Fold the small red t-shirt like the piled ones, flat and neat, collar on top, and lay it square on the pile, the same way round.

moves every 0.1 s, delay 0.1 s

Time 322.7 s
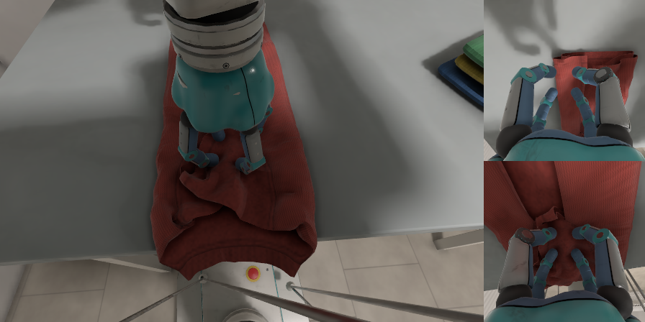C561 R495555285500600500557500418034t500476624i524500623m500524623r476500623e556471310 L472539352504599513567488573034t500524623i524500623m500476623r476500623e423477291 E492560

hold
Rr499500500
hold
hold
Rt500500499
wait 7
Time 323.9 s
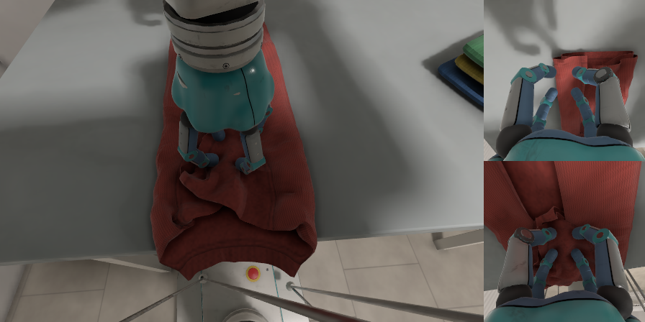C561 R495555285500600500557500418034t500476623i524500623m500524623r476500623e556471310 L472539352504599513567488573034t500524623i524500623m500476623r476500623e423477291 E492560

Rt500500501
hold
Rr500500501
hold
hold
hold
Rr499500500
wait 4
Rt500500499
hold
hold
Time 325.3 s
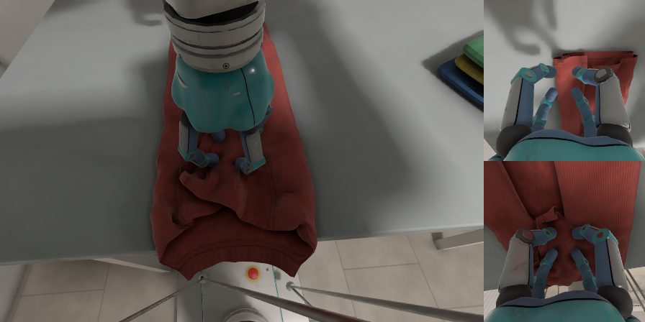C561 R495555285500600500557500418034t500476623i524500623m500524623r476500623e556471310 L472539352504599513567488573034t500524623i524500623m500476623r476500623e423477291 E492560

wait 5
Rt500500501
hold
hold
hold
hold
Rr499500500
hold
hold
hold
Ri500500501
hold
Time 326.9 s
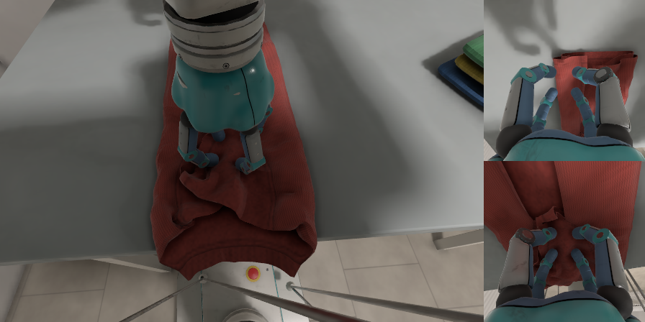C561 R495555285500600500557500418034t500476623i524500624m500524623r476500623e556471310 L472539352504599513567488573034t500524623i524500623m500476623r476500623e423477291 E492560

hold
Rt500500499
Ri501500500
hold
hold
Ri501500500
Rr500500501
Rt500500501
hold
Ri501500500
hold
Rr499500500
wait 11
Rt500500499
hold
hold
hold
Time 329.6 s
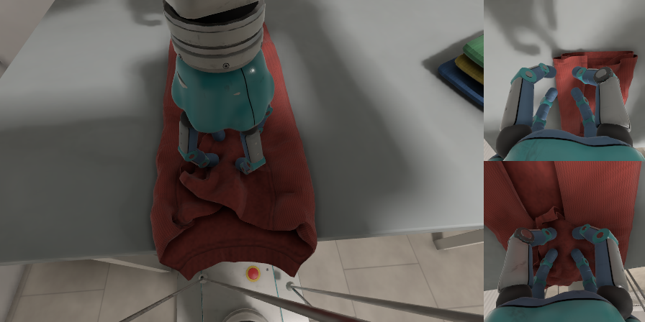C561 R495555285500600500557500418034t500476623i524500623m500524623r476500623e556471310 L472539352504599513567488573034t500524623i524500623m500476623r476500623e423477291 E492560

hold
hold
Rt500500501
hold
hold
Rr500500499
hold
Rr499500500
hold
hold
hold
hold
Rr500500501
hold
Ri501500501
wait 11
Ri500500499r499500500
hold
Ri501500500
Rt500500499
hold
hold
hold
Rt500499500m500502501
Rt500502500i495500499m500495499r505500499
Rt500506498i490500496m500490496r510500496
Rt500507497i488500495m500488495r512500495
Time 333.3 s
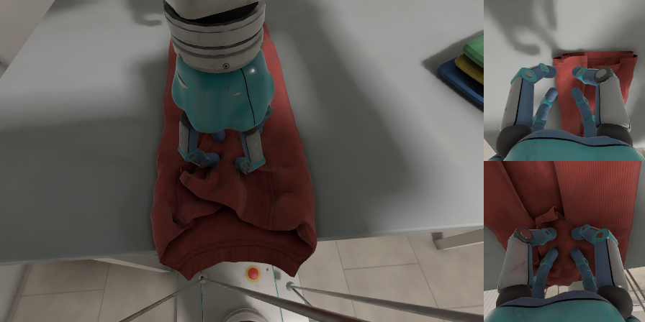C561 R495555285500600500557500418033t500476622i523500623m500523623r477500623e556471310 L472539352504599513567488573034t500524623i524500623m500476623r476500623e423477291 E492560

Rt500505498i493500497m500492497r507500497
Rt500500501i500500501m500499501r500500501
Rt500498502i504500502m500503502r497500502
hold
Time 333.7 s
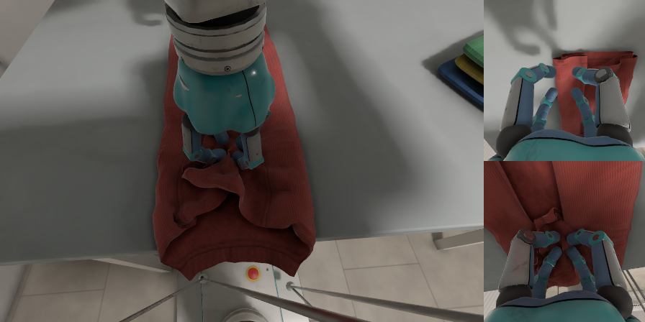C561 R496555285501600500557500418018t500482620i514500619m500514620r486500619e556472310 L472539352504599513567488573034t500524623i524500623m500476623r476500623e423477291 E492560

Ri503500502r497500502
Rm500503502r497500502
Rt500498501i502500502
hold
Rr498500501
Rt500499501
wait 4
R500491500
R500483500
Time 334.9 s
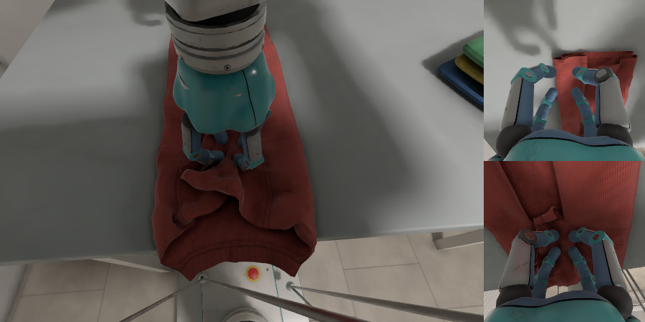C561 R496554285501600500557500418023t500480623i518500622m500517622r483500622e556471310 L472539352504599513567488573034t500524623i524500623m500476623r476500623e423477291 E492560

R500480500500499500500 L500499499499499500500
R501481500t500497501i505500501m500506501r495500501
R501485501t500497500
R501488502500499500500 L500499500499500501500
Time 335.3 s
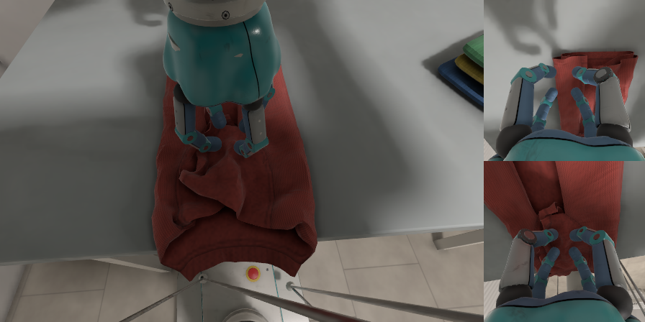C561 R496547286500600500558500418029t500478623i520500623m500520623r480500623e557467311 L472539352504599512566488574034t500524623i524500623m500476623r476500623e423477291 E492560

R501492506500498500500
R502495512500497500500i501500500 L501500499
R503496521500496500500r499500500 L501500499499499500500
R504496529500496500500 L500500499
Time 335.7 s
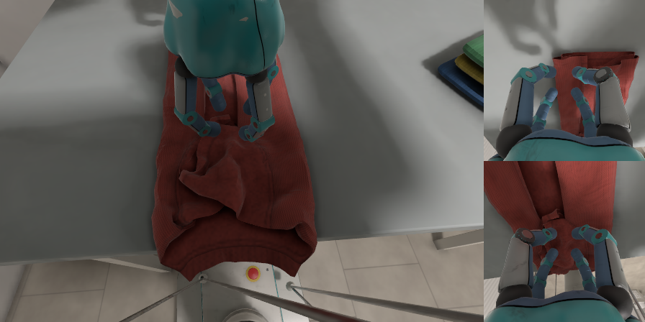C561 R497544290500600500561500420033t500477623i523500624m500523623r477500623e559464311 L472539352503599511566490574034t500524623i524500623m500476623r476500623e424477291 E492560

R505497536500496500500 L500500499
R505497542500496501500 L501501499499500500500
R506497547500496501500
R507497550500497500500 L501500499499499501500
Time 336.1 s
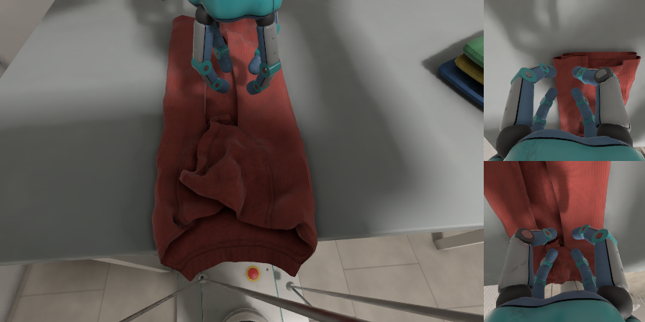C561 R498543304500600500565500424033t500477623i523500624m500524624r476500623e564463312 L472540352503599510566491575034t500524623i524500623m500476623r476500623e426477291 E492560

R507497551501497500500 L500501499
R506497552501496500500 L500501499
R506497550501496500500 L500501499499500500500
R505497546500496500500 L500501499
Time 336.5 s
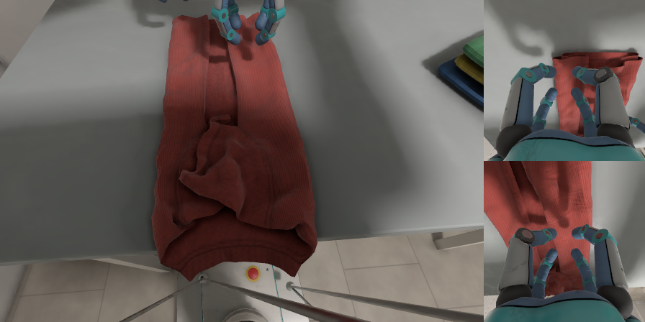C561 R502543326500600500569500427033t500477623i523500624m500524624r476500623e567464312 L473541352502600509565492575034t500524623i524500623m500476623r476500623e427478291 E492560

R505497541500496500500 L501501499
R504498536501496500500 L501502499500499500500
R503498528501496500500 L501502499499499500500
R502499520501496500500 L500502500
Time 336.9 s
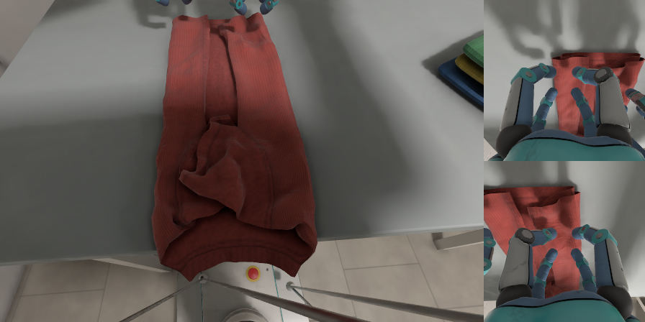C561 R504542346500600499573499432033t500477623i523500624m500524624r476500623e563467312 L473542352502600507564493576034t500524623i524500623m500476623r476500623e428478291 E492560

R501502513501497500500 L500504500
R500506508501498500500 L500507499499499501500
R500511506501498500500 L500510499
R501515505 L501512500
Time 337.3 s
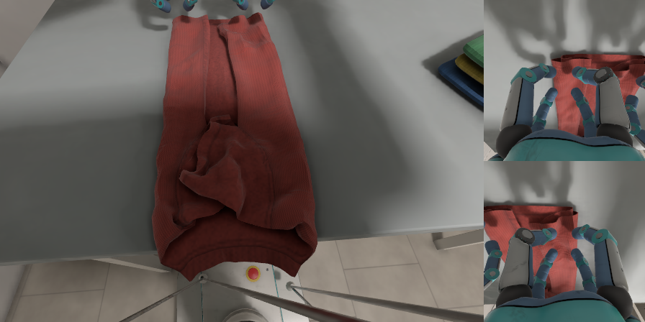C561 R504545352500600500576500435033t500477623i523500624m500524624r476500623e560469311 L473545352502600506564495577034t500524623i524500623m500476623r476500623e430479291 E492560

R500515503500499500500 L500512500
R500513502500498500500 L500511499499499500500
R500511501 L500510499
R500509500 L501508499
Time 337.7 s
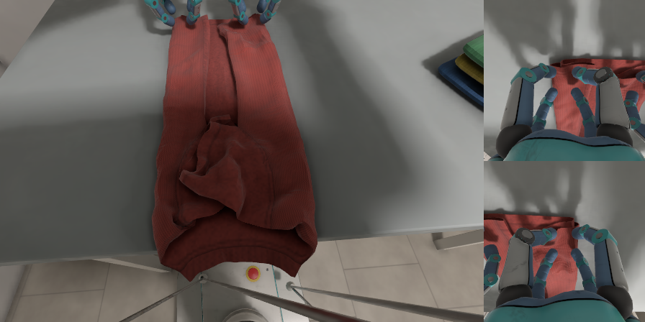C561 R505552354501600500577499437033t500477623i523500624m500524624r476500623e556474310 L473551353501600505563496578034t500524623i524500623m500476623r476500623e434482290 E492560

R500507500 L500506499
R500506499 L500505499499500500500
R501505499 L500505499
R501503499 L501504499
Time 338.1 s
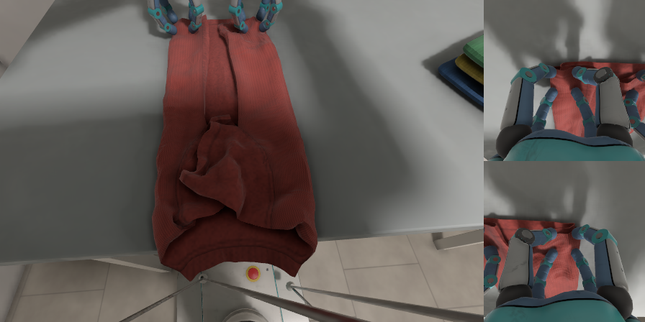C561 R505555354501600500577499437033t500477623i523500623m500523623r476500623e555477309 L473554353502600503563496578034t500524623i524500623m500476623r476500623e436484290 E492560

R500502500i501500500 L500502499500500501500
hold
Rt500499500
Ri501500500m500501500
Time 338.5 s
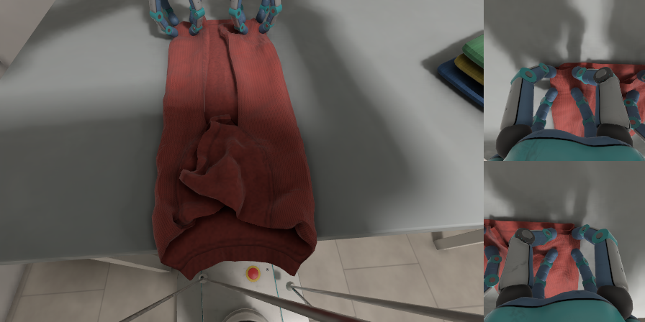C561 R504556354500600500577499437034t500476623i523500623m500524623r477500623e554477309 L473555353501600503563497578034t500523623i524500623m500476623r477500623e438484289 E492560

Lt500501500r499500501
Rt500499501
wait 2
Ri502500500 Lr498500501
Rr499500500
hold
Rr499500501
Rr499500501
hold
Ri500500501
Lr497500501
Rt500498500
Ri499500500r498500501
hold
Rm500501501
L500501499
R500502499t500504501i494500500m500496501r504500501 Lt500495500i494500500m500505500r504500500
Rt500505500m500495500r504500500 L500501498r505500500
Rt500505500i494500500m500494500r505500500 L500501497t500495500i494500500m500506500r505500500
R501502498t500506500i494500500m500494500r505500500 Lt500495500i494500500m500506500r505500500
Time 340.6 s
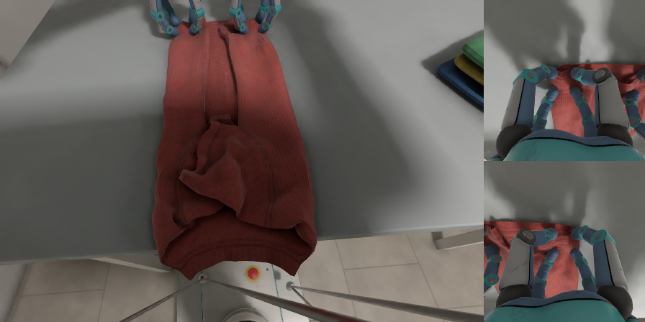C561 R504556354500600500577500437029t500478624i521500624m500521624r478500623e554477309 L473555353501600503563497578028t500520623i521500624m500479623r479500623e438484290 E492560

R501502498t500505500i494500500m500494500r505500500 L499501498t500495500i494500500m500506500r505500500
R501503498t500506500i493500500m500494500r505500500 L499501498t500495500i494500500m500506500r505500500
R500503497t500506499i493500499m500493499r506500499 L499502497t500494500i493500499m500507499r506500500
Rt500506499i492500499m500493499r506500500 Lt500494500i493500499m500507499r506500500
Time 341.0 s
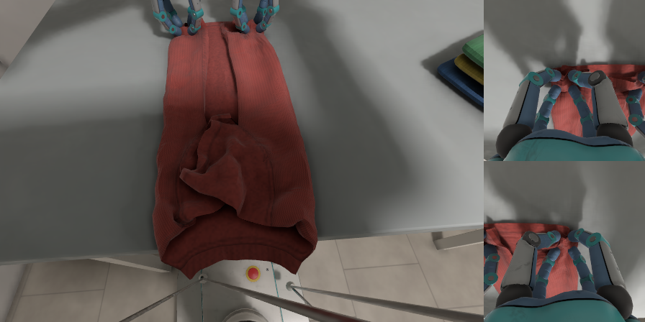C561 R504556354500600500577500437020t500483624i516500624m500517624r482500624e555477309 L473555352501600504563497578019t500516624i515500624m500484624r482500623e437484290 E492560

R501503497t500507499i492500499m500493499r506500500 L499502498t500494499i493500499m500507499r506500499
Ri493500499m500498500r506500500 L499502498t500493499i493500499m500507499r505500499
R501503498t500506499i492500498m500499499r506500499 L499502498t500493499i492500499m500507499r501500499
Rt500507499i497500498r502500499 Lt500496499i496500498m500507499
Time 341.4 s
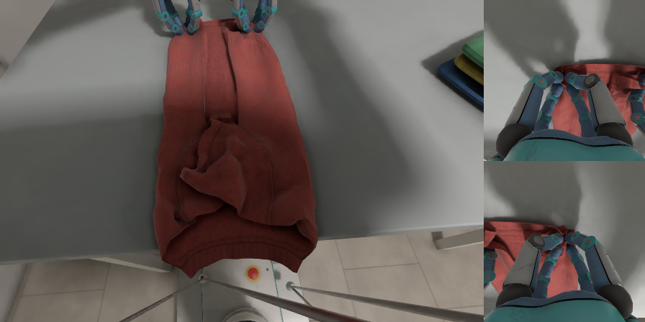C561 R504556353500600500577500437011t500488624i511500625m500513624r486500624e555477309 L473555352501600504563497578009t500511624i511500625m500489624r486500624e436485290 E492560

Rt500505498i491500496m500493497r507500497 Lt500494497i491500496m500508497r506500498
Rt500516490i475500484m500477487r522500486 Lt500482489i475500483m500523484r522500487
Rt500525481i463500470m500466474r534500473 Lt500474481i463500469m500534470r533500475
R500503498t500528477i460500462m500463467r537500467 Lt500470476i459500461m500538463r536500468
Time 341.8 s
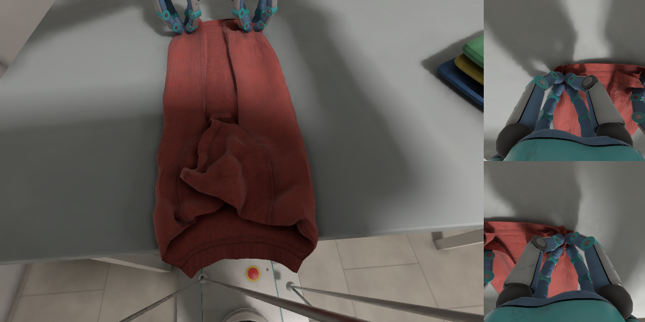C561 R504556353500600500577500437005t500491624i509500624m500510623r490500623e556477309 L473555351501600504563497578004t500509624i510500625m500492624r490500622e436484290 E492560

Rt500527478r535500468 Lt500471477i460500462
Ri461500463m500465468
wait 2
R500501498
R500499496501500500500 L501498497
R500496494502500501500 L501495495501500500500
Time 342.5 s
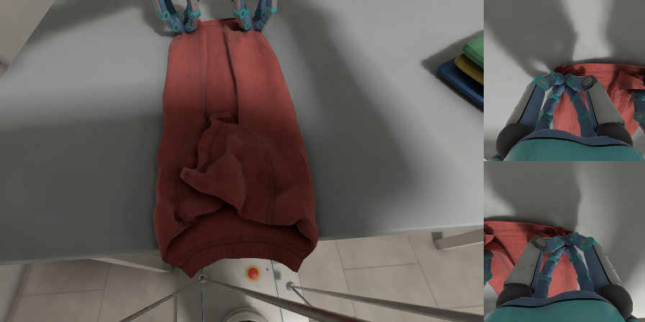C561 R504556353501600500577500437002t500493623i508500624m500509622r492500622e556477309 L473555351501600504563497578002t500508623i508500624m500493624r491500622e436485290 E492560

R501493494502500501500 L501492494502500500500
R501491494502500500500 L500491493502500500500r534500469
R500490494503500500500 L500490494502500501500
R501490494503500501500 L500490494502500501500
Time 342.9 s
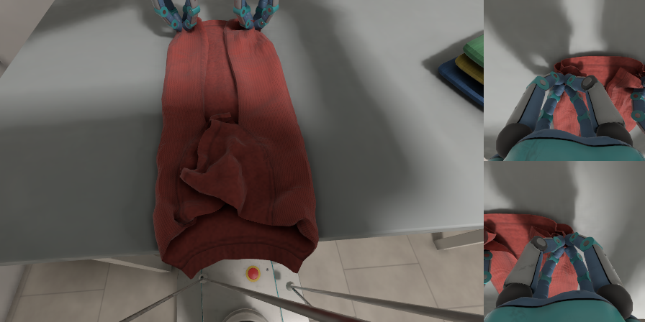C561 R505553350500600504577502437002t500493623i508500624m500509622r492500622e560474310 L474552349500600506563495577002t500508623i508500624m500493624r491500622e430483290 E492560

R501490494503500501500r534500469 L501490494502500500500
R501491494502500500500 L501490494502500500500
R500491494502500500500 L501490495502500501500
R501491495503500500500 L501491495502500501500
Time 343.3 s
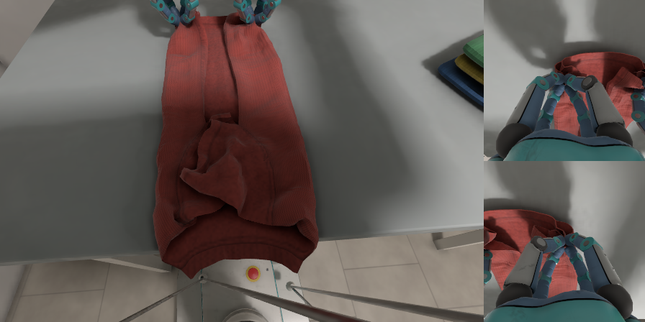C561 R505550348499600508577506437002t500493622i508500624m500509622r492500622e563471311 L474549347499600509563493577002t500508623i508500624m500493624r491500622e425482290 E492560

L500494497
R500497498 L500497498
hold
hold
hold
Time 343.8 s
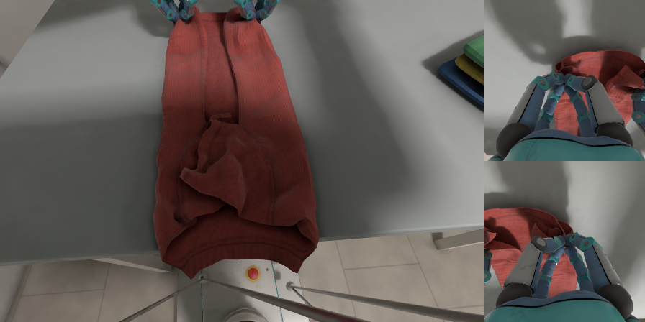C561 R505548348499599510577507437002t500493622i508500624m500509622r492500622e565468312 L474547346499599510563493577002t500508623i508500624m500493624r491500622e424480290 E492560

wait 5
R500498498 L500497498
R501494493501500500500e502491501 L501493493501500500500
R502488488503500500500e509486501 L502488488503500500500
R503485485503500500500e511486501 L502486484504500500500
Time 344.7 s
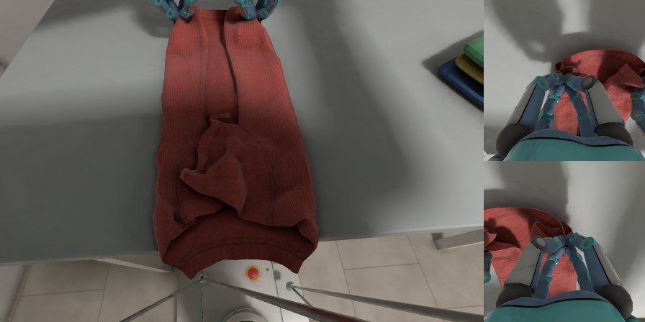C561 R505547346499599512577508437002t500493622i508500624m500509622r492500622e565467312 L474545344499599511563492577002t500508623i508500624m500493624r491500622e422480290 E492560

R503486484503500500500 L502486484503500500500
R502487485503500501500 L502486485503500500500
R502487485503500501500 L502486485503500500500
R502486485502500500500 L502487484503500501500
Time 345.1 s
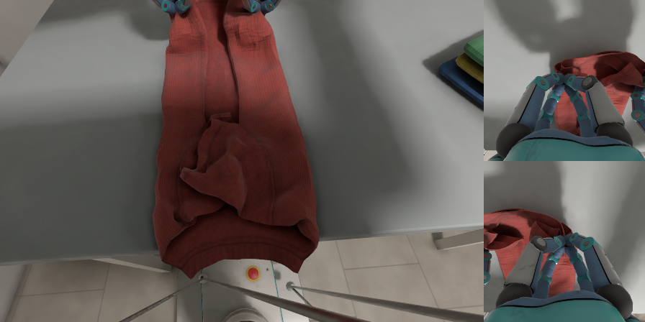C561 R506541340498599516577512438002t500493622i508500624m500509622r492500622e570461312 L475540338499599517563488576002t500508623i508500624m500493624r491500622e416477290 E492560

R502486485502500500500 L502486484503500501500
R502487484503500500500 L502486484502500500500e492498498
R503486485503500500500 L502486484502500500500
R502486485503500500500 L502487484503500500500
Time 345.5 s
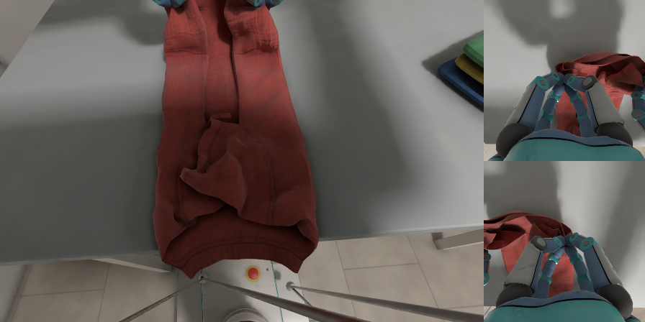C561 R507536334498598521577514438002t500493622i508500624m500509622r492500622e573456312 L476534331498598520563486576002t500508623i508500624m500493624r491500622e412475289 E492560

R502487485503500500500 L502486484503500500500
R503486485503500500500 L503486485503500500500
R502486485503500500500 L503486485503500500500
R502486484503500500500 L502486484503500501500
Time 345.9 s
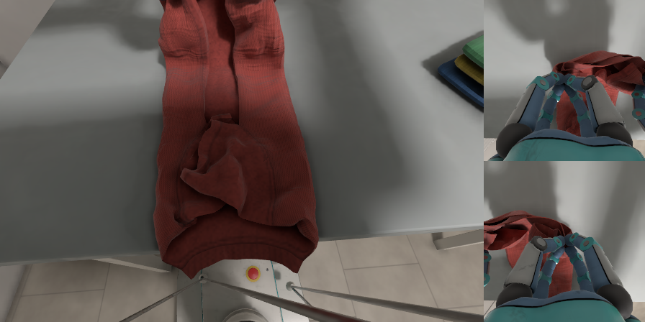C561 R508530328498597525577518439002t500493622i508500624m500509622r492500622e575452311 L477529325498597525563482575002t500508623i508500624m500493624r491500622e409473289 E492560

R502486485503500501500 L502486484503500501500
R502486485503500501500 L502486484503500500500
R503487485503500500500 L503486485503500500500
R503486485503500500500 L502486485503500500500
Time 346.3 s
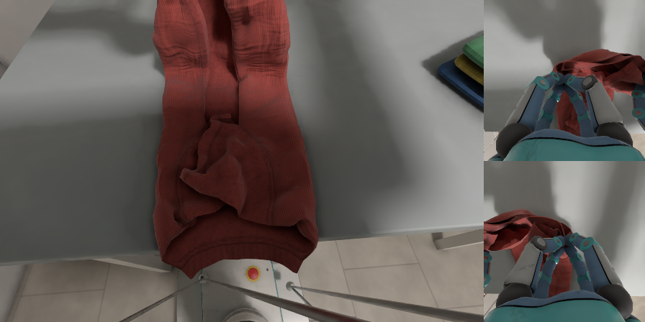C561 R509525321497595530577521440002t500493622i508500624m500509622r492500622e576447311 L477524319497596529564479574002t500508623i508500624m500493624r491500622e408471289 E492560

R502486485503500500500 L502486484503500500500
R502487485503500500500 L502486484503500501500
R502487485503500500500 L502487484503500501500
R502486485503500500500 L503487484503500500500
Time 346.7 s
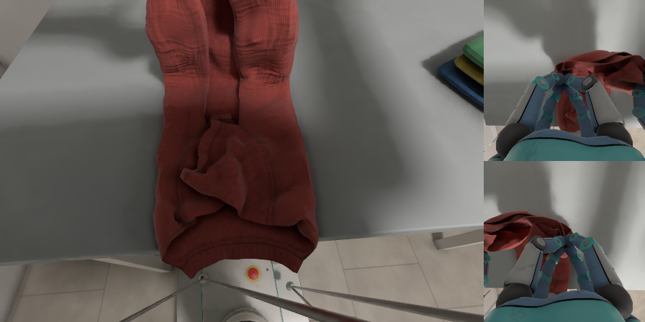C561 R510519315497594534577524441002t500493622i508500624m500509622r492500622e577443310 L478518312496594534564476573002t500508623i508500624m500493624r491500622e408468289 E492560

R502487486503500500500t500525480 L503487485503500500500
R501492490 L501491491
hold
L500499499
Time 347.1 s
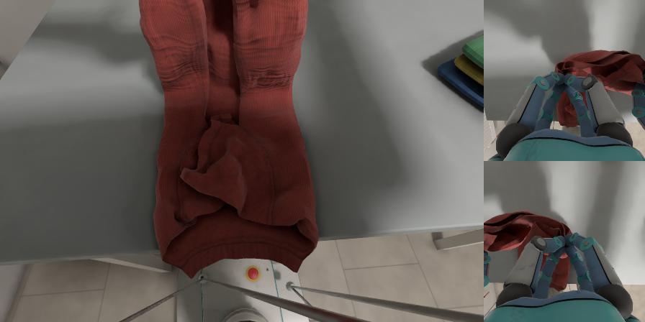C561 R510516311497593537577526442002t500494622i508500624m500509622r492500622e576440309 L479514308496593537564474572001t500508623i508500624m500493624r491500622e408466290 E492560

R500499500
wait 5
R500498499
R500498500 L500498500
R500498501 L500498501 B498500500
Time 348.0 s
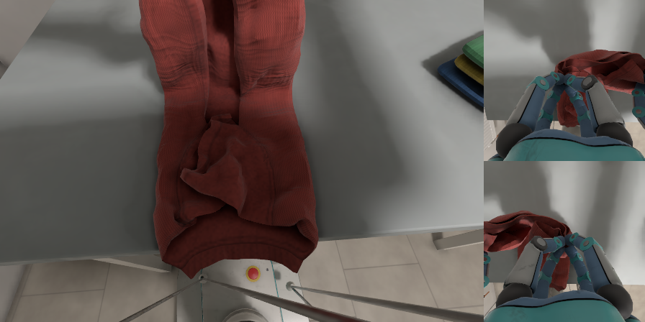C561 R510516311497593537577526442002t500494622i508500624m500509622r492500622e576440309 L479515308496593537564474572001t500508623i508500624m500493624r491500622e408466290 E492560

R500499502 L500498502 B497500500
R500498502 L500498502 B496500500
R499499504 L499499504 B496500500
R499499505 L499499505 B495500500
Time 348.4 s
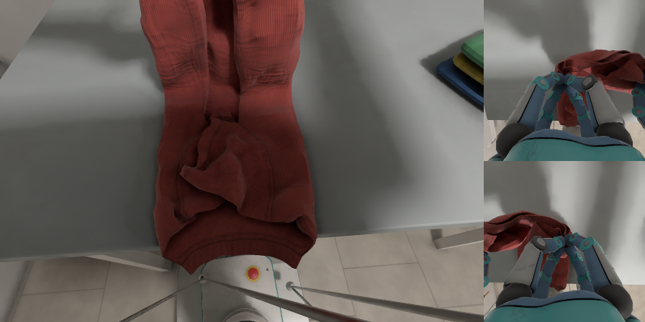C561 R510516312497593537577526442002t500494622i508500624m500509622r492500622e577440309 L479514309496593537564474572001t500508623i508500624m500493624r491500622e408465289 E492560

R499499505e499497499 L499499506 B494500500
R499498506 L500498506 B492500500
R499498507 L499498507 B491500500
R499498508 L499498508 B491500500
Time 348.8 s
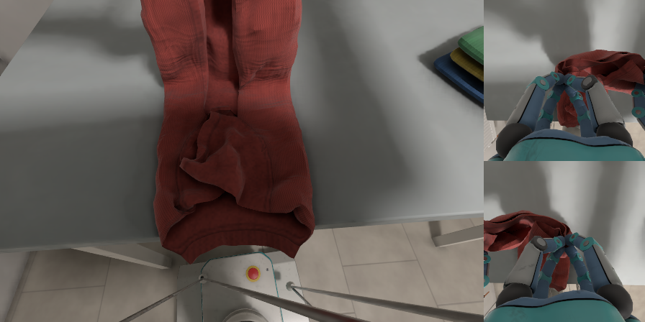C561 R510515315497593537577526442002t500494622i508500624m500509622r492500622e577439309 L478514312496593537564474572001t500508623i508500624m500493624r491500622e408465289 E492560

R499499509 L499499509 B491500500
R499499510 L498499510 B489500500
R499498510 L498499510501500500500 B488500500
R498498510 L499498510 B488500500
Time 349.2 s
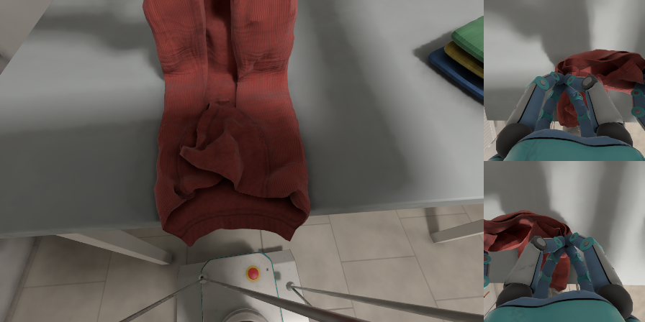C561 R509515319497593537577526442002t500494622i508500624m500509622r492500622e577440309 L478514316496593537564474572001t500508623i508500624m500493624r491500622e408465289 E492560

R498498512 L498499512 B488500500
R498499513 L498499513 B487500500
R498499513 L498499513 B486500500
R498498513 L499498513 B485500500
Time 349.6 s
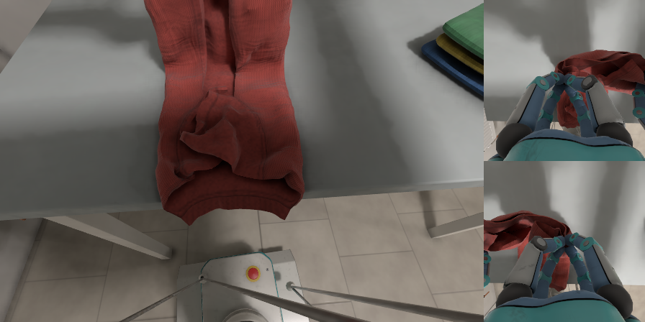C561 R508515325497593537577526442002t500494622i508500624m500509622r492500622e577441309 L477514321496593537564474572001t500508623i508500624m500493624r491500622e408465289 E492560

R498498514 L498498514 B485500500
R498499514 L498498515 B484500500
R498499515 L498499515 B484500500
R498498515 L498498514 B484500500
